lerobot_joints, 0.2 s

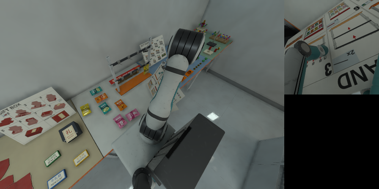R joints 70 28 102 12 63 34, 267 -442 216, 10 26 -96, -35 -90 -27, 30, tips 0 -23 147, 111 -36 131, 14 19 147, -14 18 147, -112 -36 130. Torso joints 708. Base. Camera -7 135 864, 42 -39 -82, -68 -73 0
{"j1.pos": 70.2, "j2.pos": 28.2, "j3.pos": 101.7, "j4.pos": 11.8, "j5.pos": 62.6, "j6.pos": 34.5, "grip.pos": 19, "thumb_x.pos": 0.0, "thumb_y.pos": -23.2, "thumb_z.pos": 146.9, "index_x.pos": 111.2, "index_y.pos": -36.1, "index_z.pos": 130.6, "middle_x.pos": 13.6, "middle_y.pos": 18.5, "middle_z.pos": 146.8, "ring_x.pos": -13.9, "ring_y.pos": 18.4, "ring_z.pos": 146.8, "little_x.pos": -111.8, "little_y.pos": -36.3, "little_z.pos": 130.2, "t1.pos": 708.0, "forward.pos": 0.0, "left.pos": 0.0, "turn_left.pos": 0.0}

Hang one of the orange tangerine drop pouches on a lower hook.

{"j1.pos": 70.5, "j2.pos": 27.9, "j3.pos": 101.0, "j4.pos": 11.6, "j5.pos": 63.7, "j6.pos": 34.5, "grip.pos": 19, "thumb_x.pos": 0.0, "thumb_y.pos": -23.1, "thumb_z.pos": 146.0, "index_x.pos": 113.3, "index_y.pos": -36.9, "index_z.pos": 129.5, "middle_x.pos": 13.4, "middle_y.pos": 18.4, "middle_z.pos": 146.7, "ring_x.pos": -13.9, "ring_y.pos": 18.5, "ring_z.pos": 146.8, "little_x.pos": -113.1, "little_y.pos": -36.6, "little_z.pos": 128.9, "t1.pos": 708.1, "forward.pos": 0.0, "left.pos": 0.0, "turn_left.pos": 0.0}
